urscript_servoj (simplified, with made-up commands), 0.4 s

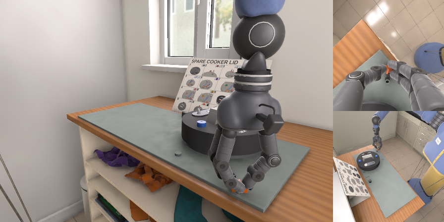R joints 115 62 -129 114 -70 4 -16, 648 -453 39, -1 1 -100, -91 42 1, 5, tips 0 -16 177, 15 7 176, -15 15 179. Torso joints 717. Base. Camera 362 -701 278, 43 86 -27, 89 -45 -1
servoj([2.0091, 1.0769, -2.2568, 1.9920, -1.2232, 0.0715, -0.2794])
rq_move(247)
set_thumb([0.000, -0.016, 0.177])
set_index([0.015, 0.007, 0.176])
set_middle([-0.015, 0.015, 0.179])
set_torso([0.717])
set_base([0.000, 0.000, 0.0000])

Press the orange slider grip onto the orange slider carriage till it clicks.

servoj([2.0406, 1.0542, -2.2299, 1.9840, -1.2648, 0.1177, -0.3347])
rq_move(255)
set_thumb([0.000, -0.008, 0.174])
set_index([0.015, 0.006, 0.175])
set_middle([-0.015, 0.007, 0.176])
set_base([0.000, 0.000, 0.0002])
